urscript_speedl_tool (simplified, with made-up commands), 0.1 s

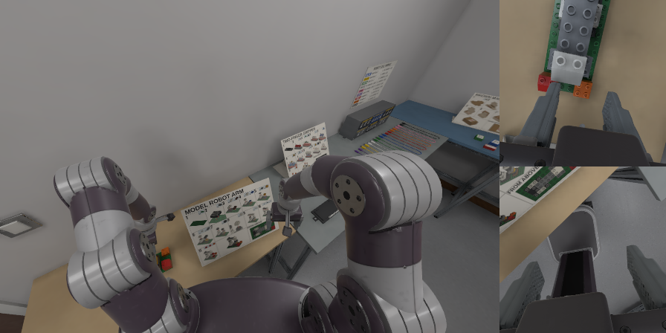R 124 603 303, 0 100 0, 100 0 1, 94. L -415 723 277, -23 97 -11, -49 -1 87, 49. Base. Camera 871, 0 69 72, 100 0 0

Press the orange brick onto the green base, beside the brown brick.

right: speedl(in_tool([0.000, 0.000, 0.000, 0.00, 0.00, 0.00]), a=5)
right: rq_move(0)
left: speedl(in_tool([0.031, -0.085, -0.133, 0.00, 0.00, 0.00]), a=5)
left: rq_move(121)
set_base([0.000, 0.000, 0.00])
